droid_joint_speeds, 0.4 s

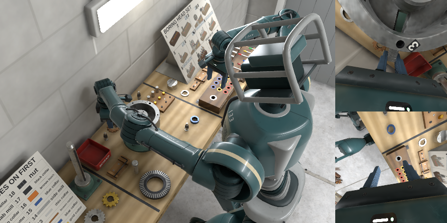R joints 102 75 -96 136 -84 91 165, 311 -269 199, 0 0 -100, 97 -23 0, 63. L joints 92 1 -120 39 -65 73 -117, 614 75 90, 0 0 -100, -50 86 0, 20. Torso joints 383. Base. Camera -70 725 1219, 35 -55 -76, -85 -53 0

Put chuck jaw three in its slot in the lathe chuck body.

[0.00, 0.01, 0.00, 0.01, 0.00, 0.00, 0.00, 0.43, 0.03, 0.03, -0.01, 0.12, -0.01, -0.03, 0.07, 1.00, 0.000, 0.000, 0.000, 0.000]
